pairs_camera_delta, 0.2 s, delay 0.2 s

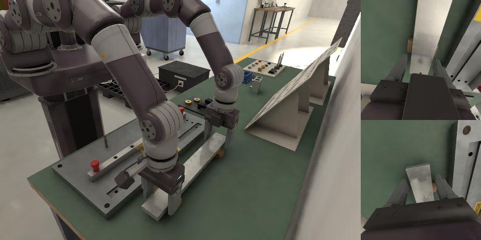R -47 190 516, -5 84 54, -81 -35 46, 66. L 125 65 726, -5 84 54, -81 -35 46, 66. Base. Camera 453, 5 -84 -54

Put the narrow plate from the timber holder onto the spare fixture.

R: position x=+0 y=+0 z=+0 rotation rx=-0.2 ry=+0.2 rz=-0.3 grip=-40 | L: position x=+0 y=+1 z=+0 rotation rx=-0.1 ry=+0.1 rz=-0.1 grip=-40 | base forward=+0 left=+0 turn_left=+0.0
